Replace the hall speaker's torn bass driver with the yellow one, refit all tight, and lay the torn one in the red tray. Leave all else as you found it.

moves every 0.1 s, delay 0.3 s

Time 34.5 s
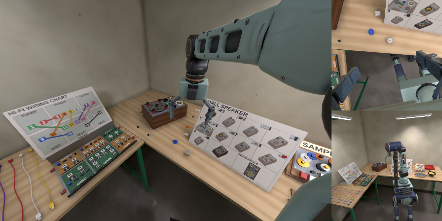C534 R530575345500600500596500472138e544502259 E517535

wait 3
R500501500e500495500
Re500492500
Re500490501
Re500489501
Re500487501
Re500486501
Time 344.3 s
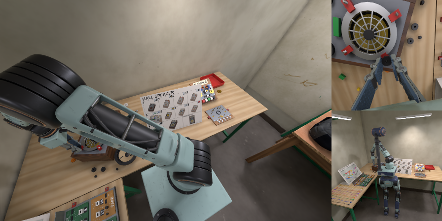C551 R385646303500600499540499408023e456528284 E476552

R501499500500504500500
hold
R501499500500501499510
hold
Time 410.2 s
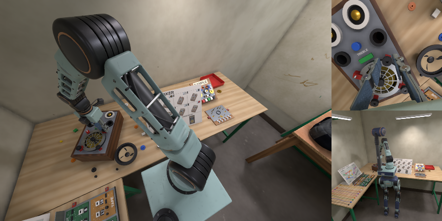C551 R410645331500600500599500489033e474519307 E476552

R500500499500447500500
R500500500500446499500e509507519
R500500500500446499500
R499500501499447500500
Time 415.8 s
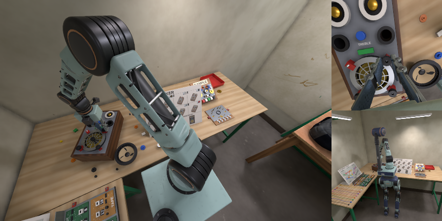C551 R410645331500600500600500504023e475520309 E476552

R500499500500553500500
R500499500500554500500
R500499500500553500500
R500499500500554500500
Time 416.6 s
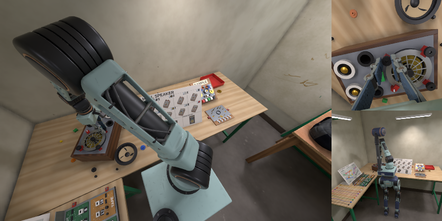C551 R411646331500600500499500400023e468519296 E476552

hold
hold
R500499500500499500510
hold
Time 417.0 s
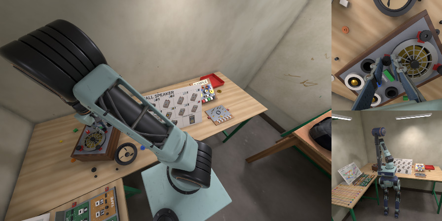C551 R411646331500600500470500405023e466520293 E476552

hold
hold
R500500500500487500500
R500500500500466500500e507498513
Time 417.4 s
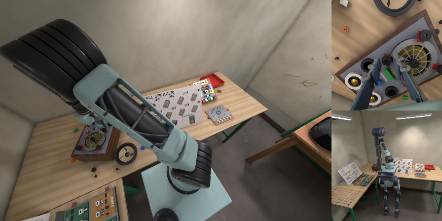C551 R410645331500600500471500404033e466520293 E476552

R500500500500452500500
R500500500500447500500
R500500500500446500500
R501500500500445500500
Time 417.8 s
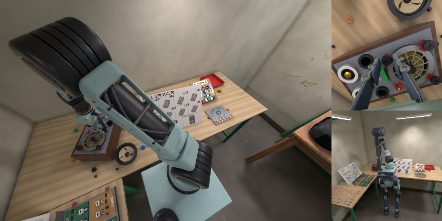C551 R410645331500600500494500400033e468520295 E476552

R501500501500446500500
R500500500500446500500
R500500500500447499500
R500500500500446499500
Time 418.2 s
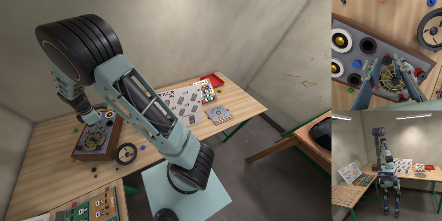C551 R410645331500600500576500435033e471519301 E476552

R500501500500446500500e509503518
R500501500500446500500
R500500500500447500500
R500500500500447500500
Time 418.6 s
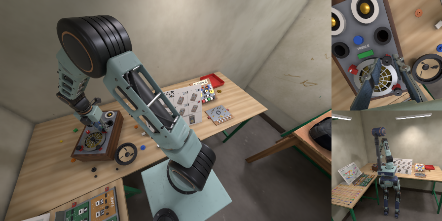C551 R410645331500600500600500510033e474520308 E476552

R500500500500447500500
R500500500500447500500
R500501500500446500500
R500501500500447499500
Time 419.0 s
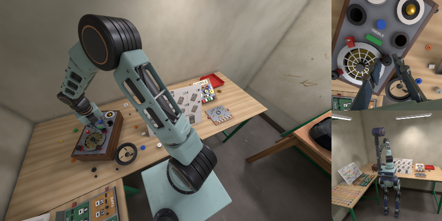C551 R410645331500600500562500579033e478521315 E476552

R500500500500446499500e509510519
R500500500500446500500
R501500500500446500500
R500500499500447500500
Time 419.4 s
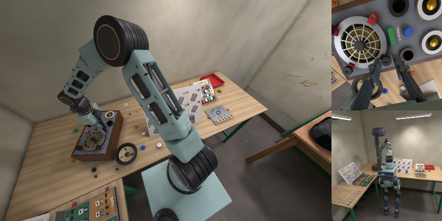C551 R410645331500600500495500600033e481524321 E476552

R500501500500446500500
R500501500500446500500
R500500500500446499500
R500500500500447499500e506514516
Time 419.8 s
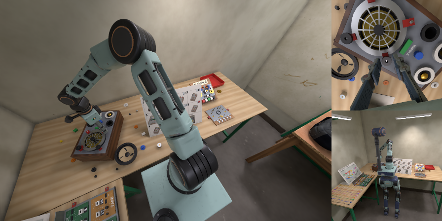C551 R410645331500600500424500565033e485528329 E476552

R500501500500446500500
R500501500500446500500
R500500500500447500500
R500500500500446500500e506516514
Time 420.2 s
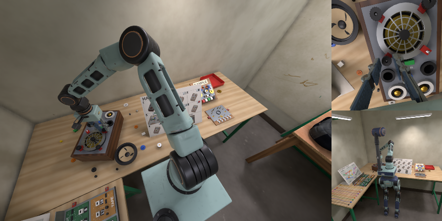C551 R410645331500600500402500479033e487533335 E476552

R501500500500447500500
R500501500500447500500
R499500499500458500500
R500500500500480499500
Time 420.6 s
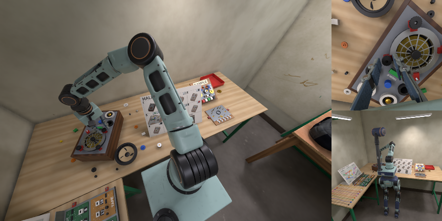C551 R410645331500600500440500420033e490539341 E476552

hold
hold
R500501500500501500480
hold
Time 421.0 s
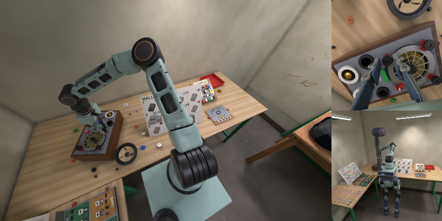C551 R410645331500600500494500400033e491543344 E476552

hold
hold
hold
hold
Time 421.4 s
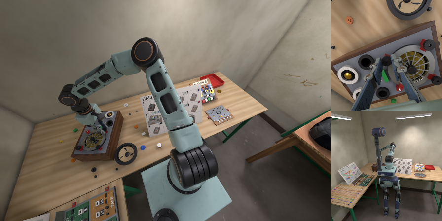C551 R410645331500600500493500400024e491544344 E476552

R500500500500503500500
R500500500500522500500
R500500500500543500500e498490493
R500500500500553501500
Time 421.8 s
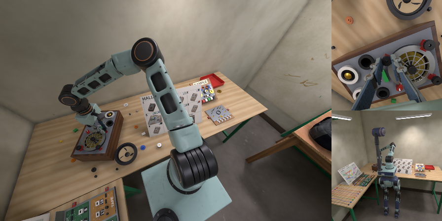C551 R410645331500600500493500400023e491544344 E476552

R500499500500554501500
R500499500500554500500
R500499500500554500500e495487488
R500499500500553500500
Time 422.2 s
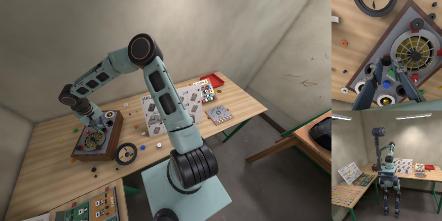C551 R410645331500600500435500424023e490540342 E476552

R500499500500554500500
R500499500500554500500
R500499500501554500500
R500499500501554500500
